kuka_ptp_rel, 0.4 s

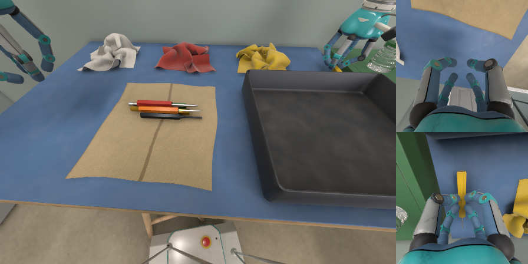R joints 62 65 -79 67 94 -68 -16, 514 -471 32, -1 2 -100, 87 50 0, 15, tips 0 -13 121, 15 0 122, 0 15 122, -14 0 122. L joints 73 60 -77 110 -95 79 -68, 430 233 118, 0 0 -100, -69 -72 0, 29, tips 0 21 123, 21 0 123, 0 -21 123, -21 0 123. Torso joints 466. Base. Head -9 52. Camera 151 -11 253, 61 -9 -79, -15 -99 0

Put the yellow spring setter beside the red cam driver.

R: PTP_REL {A1 0.42, A2 0.60, A3 0.19, A4 0.84, A5 0.02, A6 -0.58, A7 0.39}
R: GRIP(0.1)
R: SET_thumb({thumb_x 0.0, thumb_y 3.5, thumb_z -1.7})
R: SET_index({index_x -4.8, index_y 0.0, index_z -3.4})
R: SET_middle({middle_x 0.0, middle_y -5.2, middle_z -3.5})
R: SET_ring({ring_x 5.2, ring_y 0.0, ring_z -3.6})
L: GRIP(28.5)
